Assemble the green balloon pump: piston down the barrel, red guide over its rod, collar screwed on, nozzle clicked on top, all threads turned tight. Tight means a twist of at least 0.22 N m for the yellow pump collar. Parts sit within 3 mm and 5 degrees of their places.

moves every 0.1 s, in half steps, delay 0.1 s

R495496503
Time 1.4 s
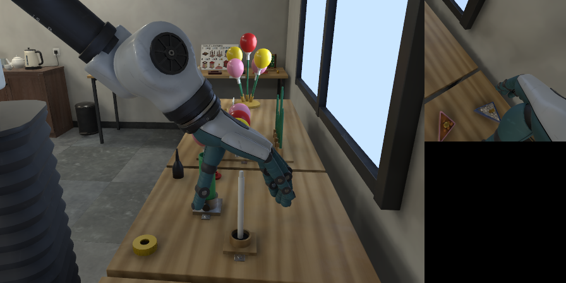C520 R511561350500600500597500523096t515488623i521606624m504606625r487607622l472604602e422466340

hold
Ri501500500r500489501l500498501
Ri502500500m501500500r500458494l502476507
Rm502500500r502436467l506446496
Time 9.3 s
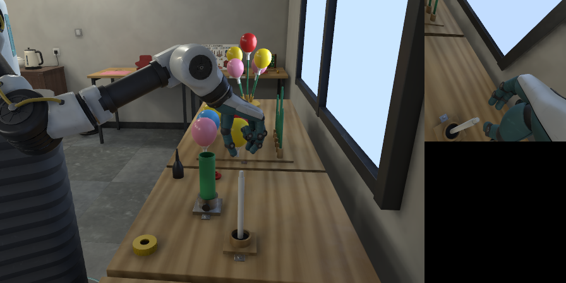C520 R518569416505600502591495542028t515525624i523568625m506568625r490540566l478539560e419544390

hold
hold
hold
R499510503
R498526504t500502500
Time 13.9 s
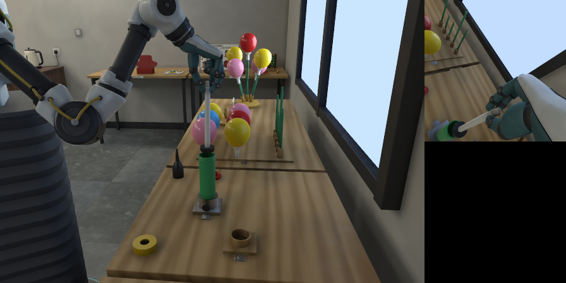C520 R498543458505600502591495542005t515537624i524556625m506557625r490543556l478542551e427555425

R495500503
hold
Ri499496498
hold
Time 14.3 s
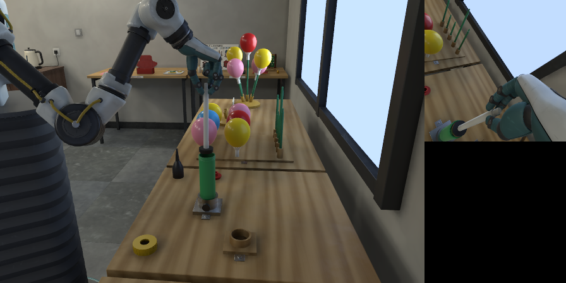C520 R498544459504600502591495542005t515536624i524556625m506557625r490543556l478542551e426557428

R498500501
R500504500
R499506498
R497506499
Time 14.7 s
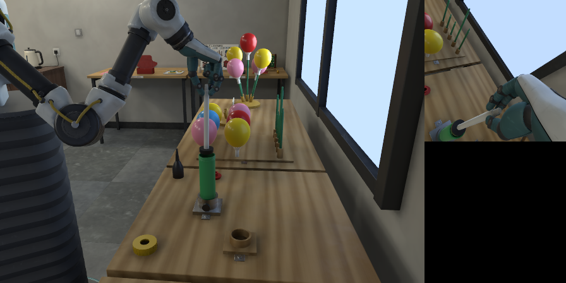C520 R498545459504600502591495542006t515536624i524556625m506557625r490543556l478542551e426557428

R497506502
R497506502
R497506502
R497506502
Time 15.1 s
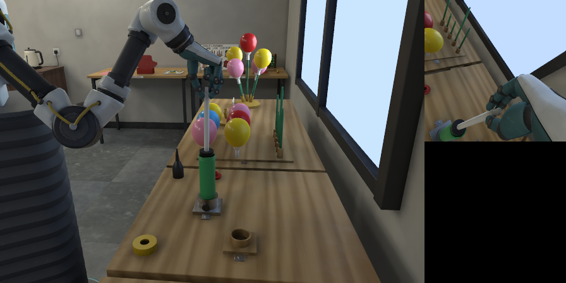C520 R498547458505600502591495542005t515536624i524556625m506557625r490543556l478542551e425558427

R497496502t500511497i498495499m500494498
Rt501511496m500494497
hold
Ri499494498
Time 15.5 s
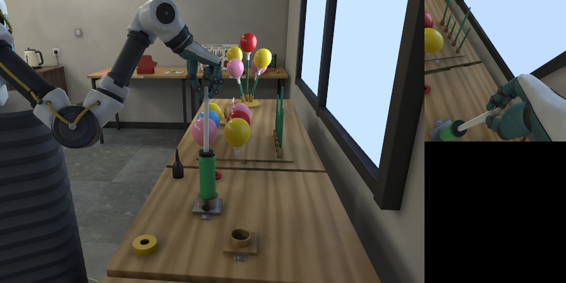C520 R498547458504600502591495542005t515536624i523557625m506557625r490543556l478542551e425558427

hold
hold
R497488502t500509497i499495498m500495498
R497484502
